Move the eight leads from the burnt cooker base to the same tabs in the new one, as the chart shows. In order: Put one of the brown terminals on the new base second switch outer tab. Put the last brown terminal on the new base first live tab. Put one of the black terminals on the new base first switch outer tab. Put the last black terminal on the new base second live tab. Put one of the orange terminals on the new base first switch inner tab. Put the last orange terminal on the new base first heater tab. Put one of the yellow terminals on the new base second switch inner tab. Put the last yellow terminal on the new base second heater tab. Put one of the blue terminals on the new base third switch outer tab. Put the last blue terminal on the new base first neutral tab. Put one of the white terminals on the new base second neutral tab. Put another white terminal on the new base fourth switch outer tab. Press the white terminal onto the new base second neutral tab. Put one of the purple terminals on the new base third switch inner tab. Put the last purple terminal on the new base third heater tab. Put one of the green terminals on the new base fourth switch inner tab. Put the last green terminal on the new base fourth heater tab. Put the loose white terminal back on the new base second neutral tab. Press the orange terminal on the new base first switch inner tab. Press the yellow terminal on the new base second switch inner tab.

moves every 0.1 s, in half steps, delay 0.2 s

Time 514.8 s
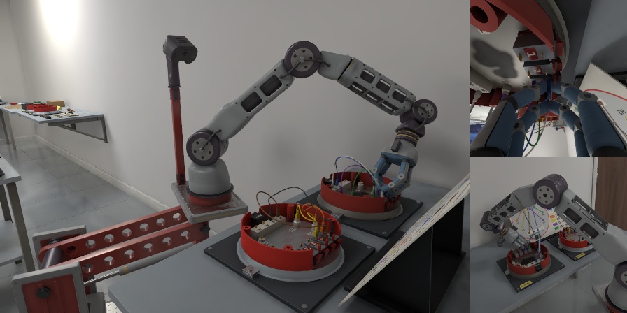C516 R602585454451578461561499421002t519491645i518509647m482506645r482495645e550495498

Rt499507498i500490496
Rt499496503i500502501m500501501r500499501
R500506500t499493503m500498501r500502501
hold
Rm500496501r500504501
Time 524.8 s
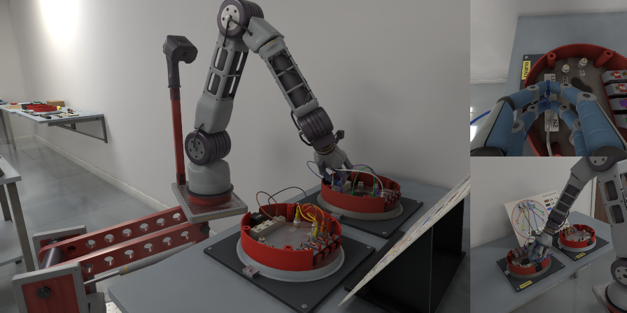C516 R581586485546577544568501427000t519492643i518507645m482508648r482491648e503466495

Rt499520488i500465476m500458469r500542469
Rt499531478i500454459m500448451r500552451
Rt500534476i500456460
Rm500449453r500551453
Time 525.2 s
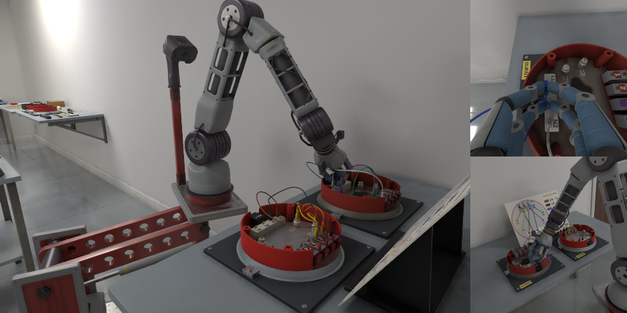C516 R581586485546577544568501427000t518489645i518505645m482507647r482492647e503466494

Rt500533477
Rt500534475i500454456m500448449r500553449
R500498500t499536474i500453454m500447446r500554446
R500496500t500536473i500453453m500446445r500554445
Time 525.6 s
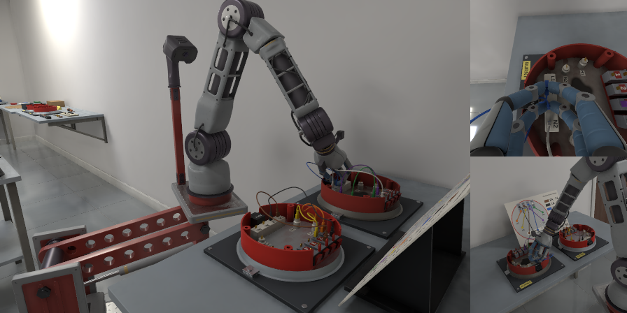C516 R581586485546577544568501427000t519490644i518505645m482507647r482493647e503466494

R500494500t500534475i500454456m500448448r500552449
R500490498m500447448
R498488498t500536473i500452453m500446445r500554445
R498486498
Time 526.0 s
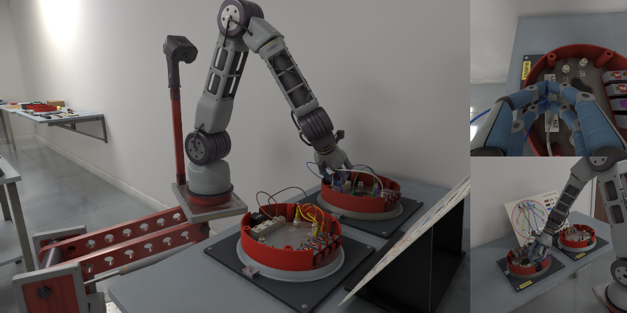C516 R581586485546577544568501427000t519490644i518505645m482507647r482493647e502466495

R498486498
R498486498
R500486500
R500488502t499532478i500456461m500449454r500551454
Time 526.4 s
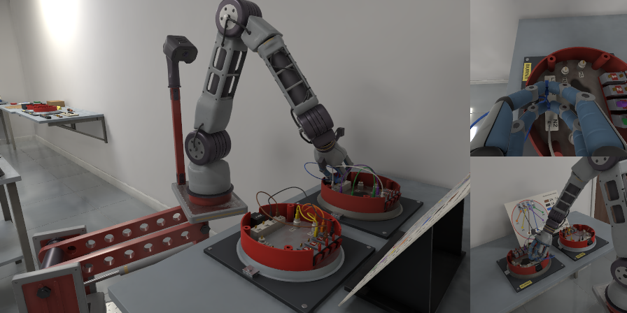C516 R580583485547577544568501427000t519490644i518505645m482507647r482493647e501465496

R500492500t499527483i500461469m500454463r500546463
Rt499526484i500462471m500455465r500545465
hold
hold
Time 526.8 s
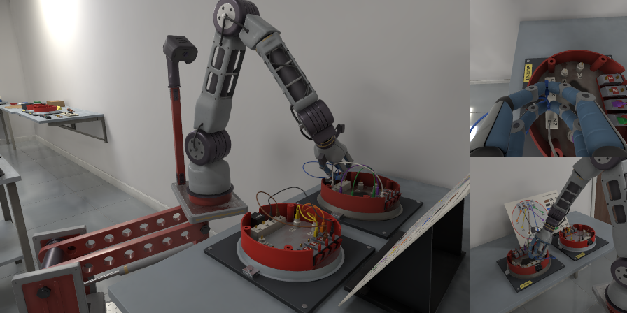C516 R581581485546577544568501427000t518490644i518505645m482507647r482493647e499464497

R500474500498500500500t500524486i500465474m500458468r500542469
R500444500494498503500t500522488i500467477m500459471r500540472
R500418500487498506500t500521489i500468478m500461473r500539473
R499406496479498510500i500469479m500462474r500538474
